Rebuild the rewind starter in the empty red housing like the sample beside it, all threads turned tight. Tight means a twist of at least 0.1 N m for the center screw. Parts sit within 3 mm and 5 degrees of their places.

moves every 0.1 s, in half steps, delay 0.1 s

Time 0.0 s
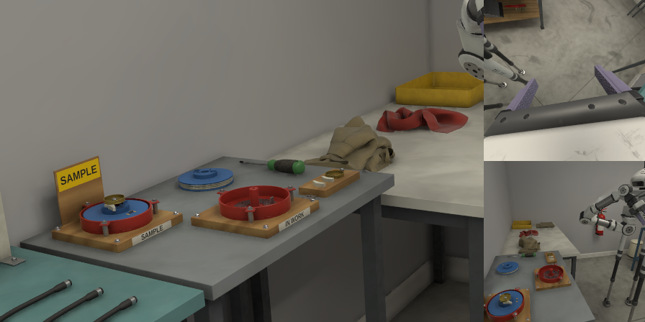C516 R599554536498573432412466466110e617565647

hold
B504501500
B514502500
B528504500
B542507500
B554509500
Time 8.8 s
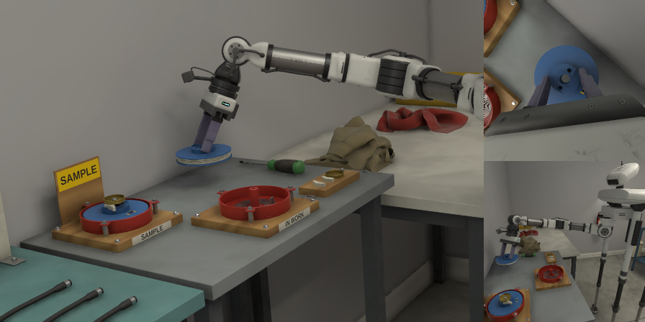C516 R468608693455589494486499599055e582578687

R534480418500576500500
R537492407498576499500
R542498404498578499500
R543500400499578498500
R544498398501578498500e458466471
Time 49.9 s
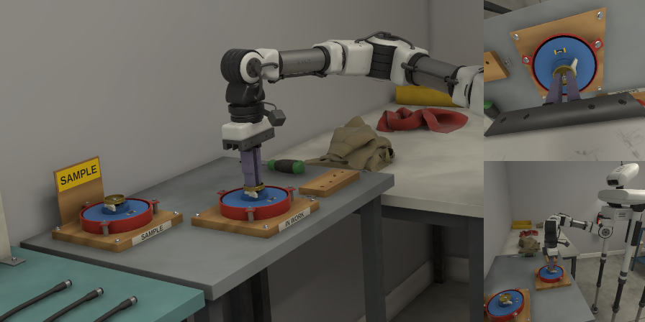C516 R495615628500600500425500434010e570566677

R500500500499626502500
R500500500500628500500
R500500500500628500500
R500500500500626500500
R502500501500626500500
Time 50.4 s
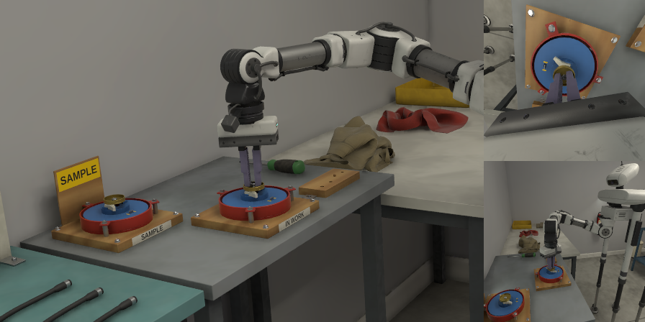C516 R495615628499600500407500537010e571560676

R502500501500626500500
R502500501500626500500
R502500501500626500500
R502500501501626498500e501494498
R502500501501626498500e498502499
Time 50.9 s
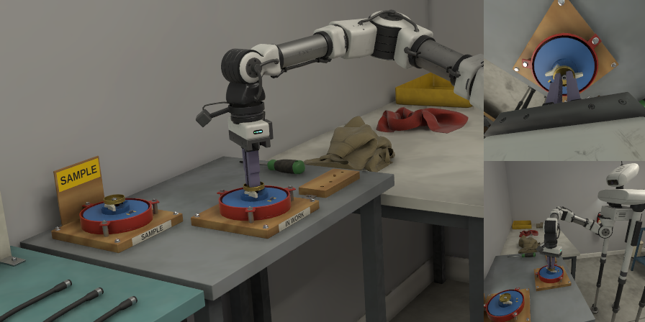C516 R495615628499600500490500599010e573555675

R502500499501626498500
R502500499500628500500e500500500
R502500499501628498500e499506502
R502500499501626498500
R502500499501626498500e499506502
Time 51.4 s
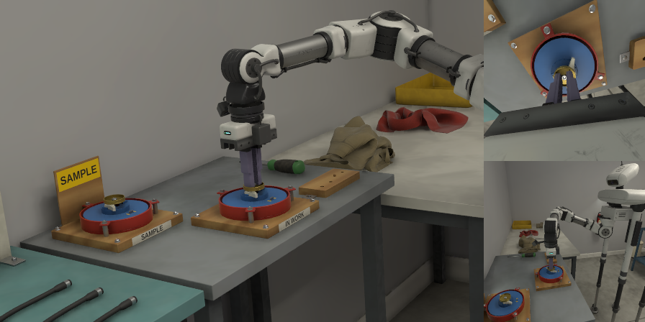C516 R495615629499600500584501554010e573554675

R502500499500626500500
R501500498498626499500
R501500498501626498500
R501500498501618498503e503476490
R500500500500578500500
